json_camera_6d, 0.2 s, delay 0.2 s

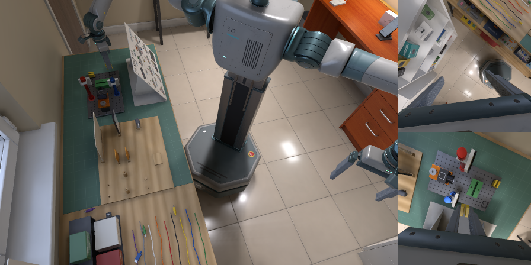R -500 -373 1380, -4 54 84, -48 -75 46, 23. L 483 163 770, -5 54 84, -87 -43 22, 128. Base. Camera 1928, 5 -54 -84
{"right": {"position": [-0.500, -0.373, 1.380], "rotation": [-0.874, 0.387, -0.294, -0.485, -0.745, 0.458], "gripper": 0.023}, "left": {"position": [0.483, 0.163, 0.770], "rotation": [-0.484, 0.723, -0.493, -0.874, -0.431, 0.225], "gripper": 0.128}, "base": [0.000, 0.000, 0.000]}

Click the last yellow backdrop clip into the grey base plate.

{"right": {"position": [-0.541, -0.422, 1.486], "rotation": [-0.956, 0.221, -0.193, -0.290, -0.813, 0.505], "gripper": 0.000}, "left": {"position": [0.483, 0.162, 0.770], "rotation": [-0.484, 0.723, -0.493, -0.874, -0.431, 0.226], "gripper": 0.128}, "base": [0.000, 0.000, 0.000]}
